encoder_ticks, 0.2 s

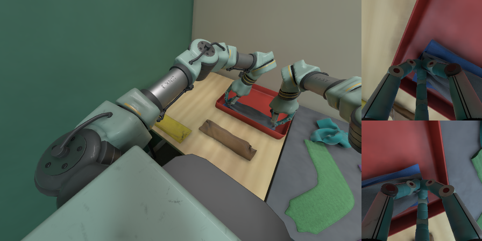R joints 99 -6 -126 40 -99 99 -33, 650 -73 31, 6 -27 -96, -74 -66 14, 0, tips 0 -10 146, 4 0 146, -5 5 147. L joints 98 9 -116 50 -113 103 -27, 649 171 31, 2 28 -96, 84 -52 -14, 2, tips 0 10 147, 5 -4 148, -8 -5 147. Torso joints 251. Base. Camera 86 50 481, 49 41 -77, 64 -77 0
3178,1983,612,2499,916,3173,1676,0,0,-10,146,4,0,146,-5,5,147,3165,2146,724,2615,758,3224,1746,2,0,10,147,5,-4,148,-8,-5,147,251,0,0,2048

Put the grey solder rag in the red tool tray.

3173,1976,606,2490,913,3176,1673,4,0,1,139,-12,-7,135,12,-7,135,3163,2145,720,2618,753,3222,1754,5,0,-5,139,-14,8,134,9,6,135,250,0,0,2048
